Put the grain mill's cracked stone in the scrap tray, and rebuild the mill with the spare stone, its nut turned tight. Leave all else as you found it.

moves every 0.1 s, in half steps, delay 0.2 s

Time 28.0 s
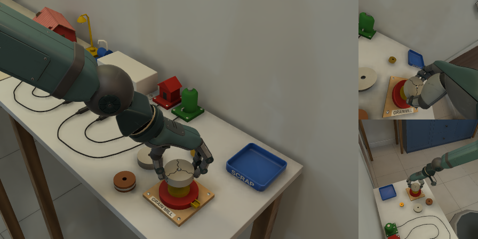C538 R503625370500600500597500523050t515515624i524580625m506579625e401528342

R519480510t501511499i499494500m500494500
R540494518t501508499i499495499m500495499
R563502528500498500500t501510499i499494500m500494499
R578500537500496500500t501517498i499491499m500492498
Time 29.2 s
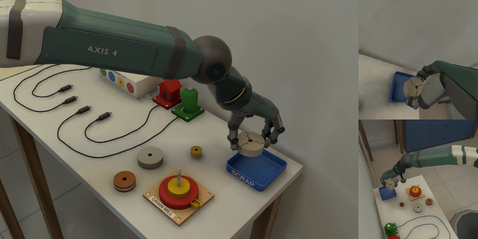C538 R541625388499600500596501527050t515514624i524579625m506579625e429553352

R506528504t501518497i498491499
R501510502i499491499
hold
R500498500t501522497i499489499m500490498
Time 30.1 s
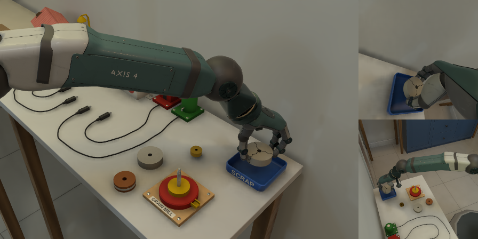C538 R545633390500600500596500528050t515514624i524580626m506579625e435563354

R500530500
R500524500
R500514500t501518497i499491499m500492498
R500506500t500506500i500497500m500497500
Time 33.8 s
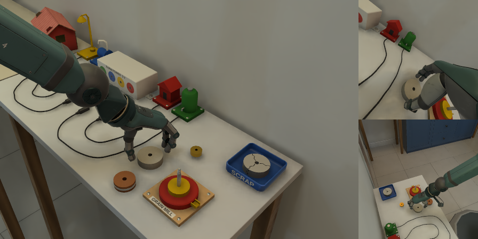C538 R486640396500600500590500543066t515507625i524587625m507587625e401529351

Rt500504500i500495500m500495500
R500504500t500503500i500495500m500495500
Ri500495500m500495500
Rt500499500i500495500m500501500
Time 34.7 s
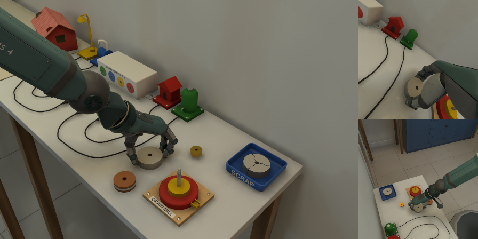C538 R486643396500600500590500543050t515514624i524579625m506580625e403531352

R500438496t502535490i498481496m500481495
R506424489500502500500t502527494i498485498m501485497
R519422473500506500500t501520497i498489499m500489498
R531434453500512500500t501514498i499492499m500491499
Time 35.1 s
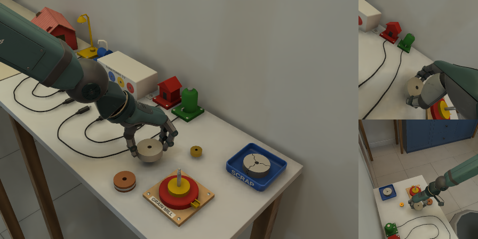C538 R487633396500600500590500543049t515515624i525579625m506580625e397527349

R541456436500516500500t500510499i499494499m500493499
R548478427500516500500t500509499i499496499m501495499
R548494427498516501500
R545500430500516500500t501517498i499493499m500492498
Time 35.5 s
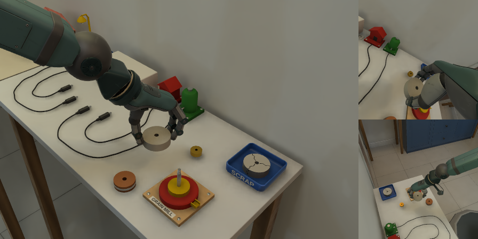C538 R492621387500600500593500536051t515513625i524578625m506580626e395525345

R535500443500512500500t502525496i499488499m500487497
R525498460500508500500t502531493i498485498m500484496
R513500478
Rt502528494i498486498m500486496
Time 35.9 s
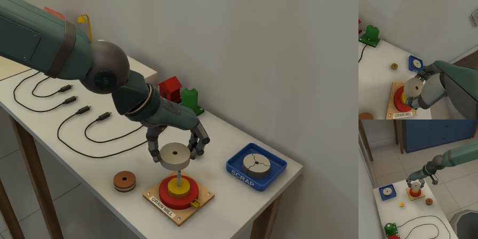C538 R501620373500600500597500525051t515513625i524579625m506580625e399527343

Rt502526495i498487498m500486497
R499498498500500500500t502523496i498488498m500488497
R499500498t501519497i499491499m500490498
R500506500t501517497m500491498
R500516500t501516498i499492499
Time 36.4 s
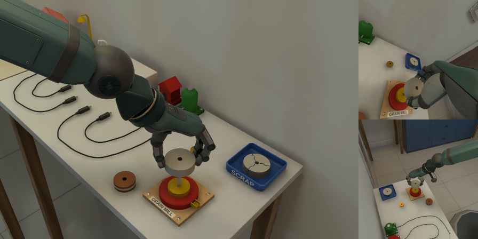C538 R503620370500600500597500523050t515514625i524578625m506579625e400527342

R500524500
R500530500t501520497i498491499m500490498
R500542500t502523496i498490498m500489497
R500548500t502524496i498489498
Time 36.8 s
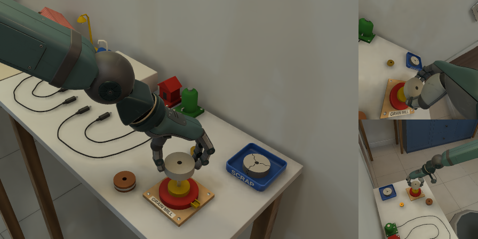C538 R503624370500600500597500523051t515513624i524578625m506579625e402528342

R500538500m500488497
R500522500t501518497i499492499m500491498
R497512499t500506500i500497500m500497500
R499506498t500499500i500501500m500501500
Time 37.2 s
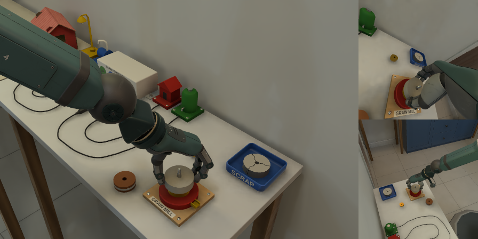C538 R503633370500600500597500524050t516513624i524578625m506579625e405530343

Rt500497500i500503500m500503500
R500500500t500496500i500505500m500505500
Rt500496500i500506500m500505500
Rt500498500i500504500m500503500
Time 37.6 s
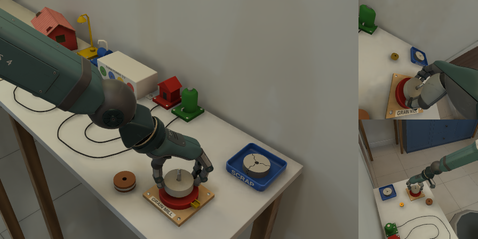C538 R503634370500600500597500523055t516511625i524580625m506581625e406530343

R500496500i500501500
R500474500t500501500
R496450502t500505500i500496500m500496500
R474438506500498500500t500513499i499494500m500494499
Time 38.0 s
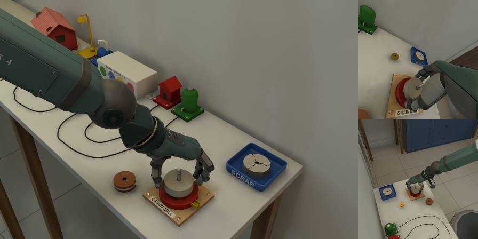C538 R503634370500600500597500523062t515508625i524585625m506585625e406530343

R449438512500496500500t500503500i500497500m500497500
R420462520500492500500t500514498i499492499m500492498
R401492527500488500500t500496500i500501500m500501500
R404526528500488500500
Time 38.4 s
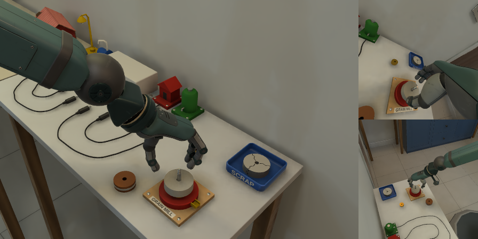C538 R495621372500600500597500526050t515516624i524580625m506581625e392524341

R415548526500490500500
R447560517501494502500
R473558509501496502500
R491538506
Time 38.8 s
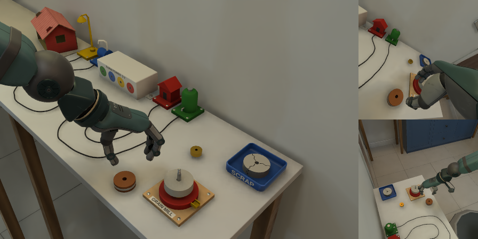C538 R476627377501600500594499534053t515513624i524581625m506581625e385521341

hold
R498500501500500500500
R500498500
R500502500
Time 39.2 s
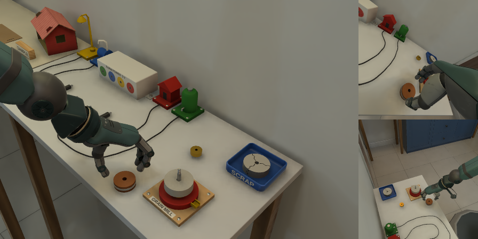C538 R474634378500600500594500534054t515512624i524581625m506581625e387522342

R500516500
R501532502
R501538502
R500532500t500501500
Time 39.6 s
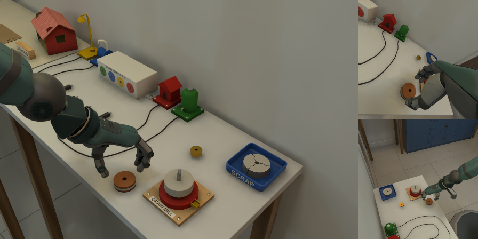C538 R474635378500600500594500534054t515512624i524581625m506581625e388522342

R500522500t500507500i500497500m500497500
R500512500t500505500i500495500m500496500
Rt500505500i500495500m500495500
R500502500t500504500i500495500m500496500
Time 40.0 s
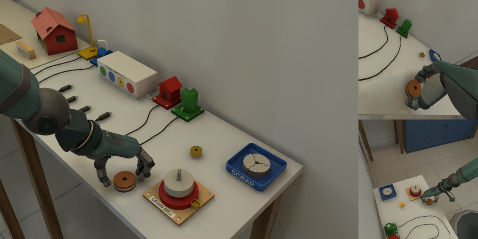C538 R474642378500600500594500535052t515514624i524581625m506581625e393524344

Ri500495500m500496500
Rt500499500i500499500m500496500
Rt500512498i500495499m500495499
Rt502532491i499485497m500487496
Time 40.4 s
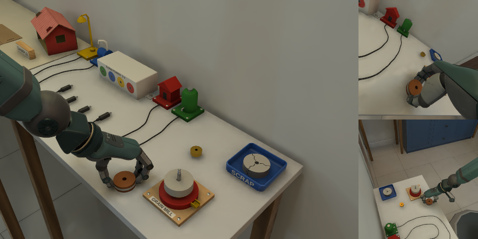C538 R474643378500600500594500535042t515518624i524575626m506575625e393524344

R500496500t505547480i498477493m499479492
R500476500t505543482
R502448499t504540484i497478494
R507422497t504534488i497481495m501482494
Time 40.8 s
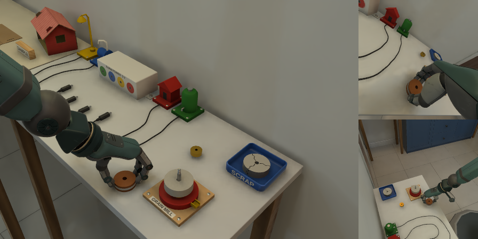C538 R474642378500600500594500535037t515522624i525574625m505574625e393524344

R523408493500504500500t503528491i497484496m501485495
R552422485501508502500t502521495i498488498m501489497
R580446478499510503500t501515497i498491499m500492498
R597474474500512500500t501511498i499493499m500494499
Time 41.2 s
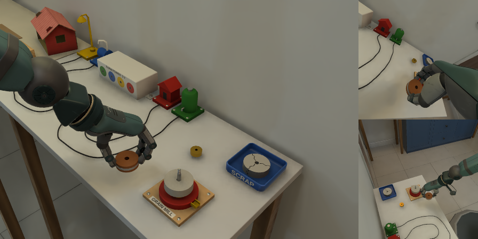C538 R480623377500600500595500532038t516521624i524574625m506574625e385521341

R596492472499510498500t501509498i499495499m500496499
R576500475499508498500
R554502480500506500500t501514498i499493499m500493499
R528500489t502521495i499489498m500490497
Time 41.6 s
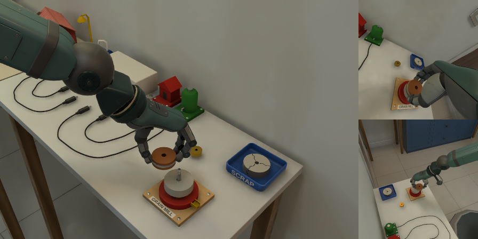C538 R499620372499600500597501525039t516520624i524574625m506574625e397526342

Rt502528492i498485497m500486496
R501498497501500497500t502527493i498486497m500487496
Rt502525493i498487497m500488496
R500500500t502523494i498488497m500489496
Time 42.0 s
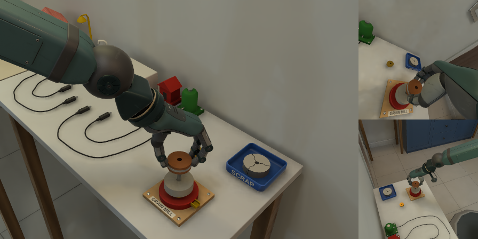C538 R503620370499600500597501523038t516521624i524573625m506574625e399527342

R500500500500500500500t502520495i498489498m500490497
R500506500t501519496i498490498m500491498
R500512500
R500516500t501518496
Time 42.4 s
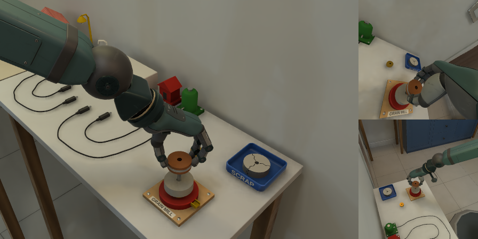C538 R503620370500600500597500523038t516520624i524573625m506574625e399527342

R498520501i499491498m500492497
R498528501
R500532500
R500526500t501519496i499490498m500491498
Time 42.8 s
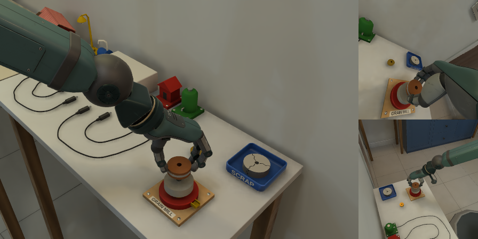C538 R503624370500600500597500523038t516520624i524573625m506574625e401527342

R500516500t501515497i499492499m500493499
R500508500t500505499i499497499m500498499
R500504500t500499500i500501500m500501500
Rt500497500i500503500m500503500
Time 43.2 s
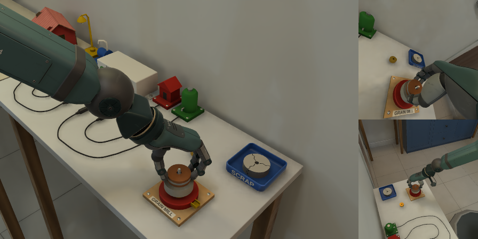C538 R503629370500600500597500523039t516520624i524574625m506574625e403529343

Rt500496500i500505500m500505500
hold
Rt500497500i500502500m500501500
R500496500
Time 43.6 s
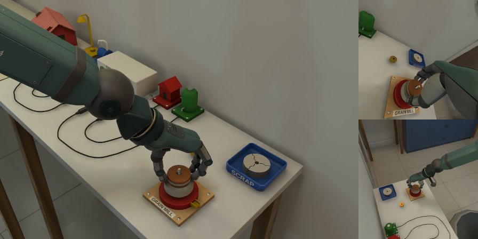C538 R503630370500600500597500523047t516516624i524578625m506578625e403529343

R500476500t500499500
R502456506t500506500i500495500m500495500
R510456535500494500500
R522468569500488500500i500495500m500495500
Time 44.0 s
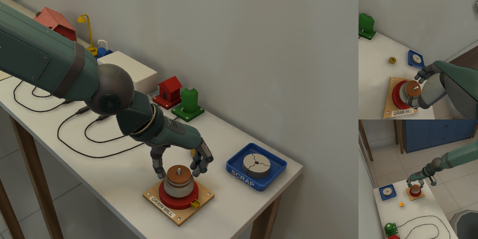C538 R503625371500600500597500523047t516516624i524578625m506577625e401528342

R529486594500484500500t500504500m500498500
R531504602500484500500t501517496i499491498m500492497
R529528598500486500500t500506499i499496499m500497499
R526548585500488500500t499497501i500501501m500501501
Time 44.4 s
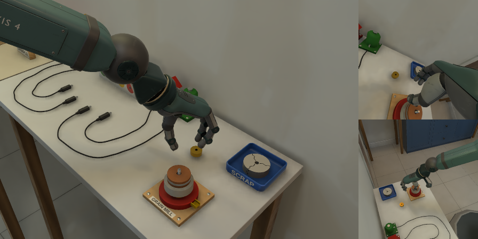C538 R508621386500600500595500532036t516522624i524573625m506573625e404530346

R515554554
R506550526502496499500
R500532511t500498500
R500516504
